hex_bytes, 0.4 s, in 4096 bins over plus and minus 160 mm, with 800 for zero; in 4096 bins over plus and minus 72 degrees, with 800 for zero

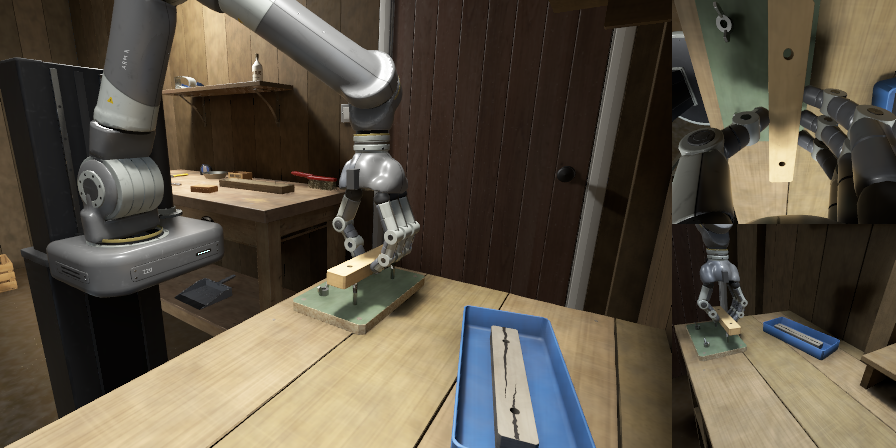R 64 211 614, 3 100 -3, 80 -4 -60, 30, tips 0 -27 175, 30 26 178, 0 26 178, -30 27 178. Camera 310, 0 25 97, 100 -1 0

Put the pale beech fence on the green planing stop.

9227AF8B17FE7FD7EEE5F800800800800800800800800800800800800
